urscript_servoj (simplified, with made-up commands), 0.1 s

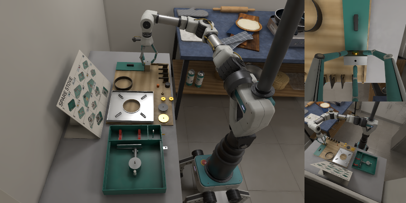R joints 129 89 -114 80 -91 96 -63, 463 -613 65, 0 0 -100, -58 -81 0, 60, tips 0 -36 200, 31 18 200, -31 18 200. Torso joints 227. Base. Camera 563 550 963, -9 -66 -75, -100 9 4
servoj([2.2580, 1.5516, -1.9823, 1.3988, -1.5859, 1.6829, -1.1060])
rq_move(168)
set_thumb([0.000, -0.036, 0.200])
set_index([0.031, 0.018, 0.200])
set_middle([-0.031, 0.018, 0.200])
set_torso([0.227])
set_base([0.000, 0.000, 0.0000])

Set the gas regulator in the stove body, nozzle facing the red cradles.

rq_move(194)
set_thumb([0.000, -0.029, 0.199])
set_index([0.025, 0.015, 0.199])
set_middle([-0.025, 0.014, 0.199])
